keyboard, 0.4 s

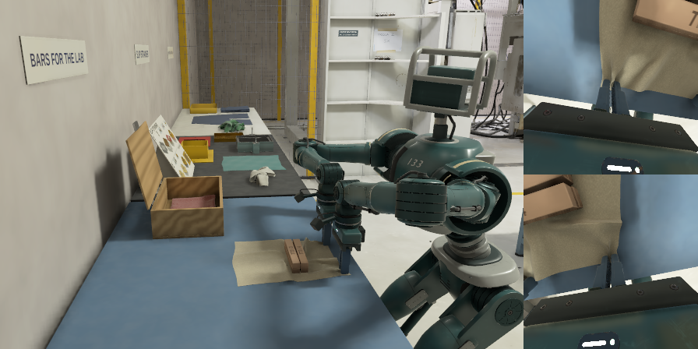R 191 550 1200, -1 100 0, -7 0 100, 5. L 214 550 1030, -1 100 0, -7 0 100, 6. Base. Camera 563, 0 28 96, 100 0 0

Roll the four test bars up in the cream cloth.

R> s2 z2 L> w2
